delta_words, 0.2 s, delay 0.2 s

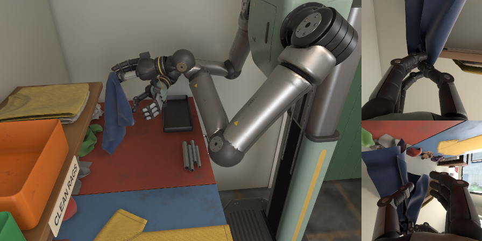R -164 511 863, -51 34 -79, 84 1 -54, 34, tips 0 -26 145, 23 25 147, 0 25 146, -23 25 146. L -224 358 853, -96 24 16, -16 0 -99, 0, tips 0 1 143, 23 3 143, 0 -13 149, -23 2 143. Base. Camera 1511, -1 54 84, 100 3 0

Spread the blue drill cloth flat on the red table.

R left 1 down 1 near 3 open 1t500500500i500499500m500500500r500500500 L right 0t500490494i500500500m500517494r500500500 B500500500
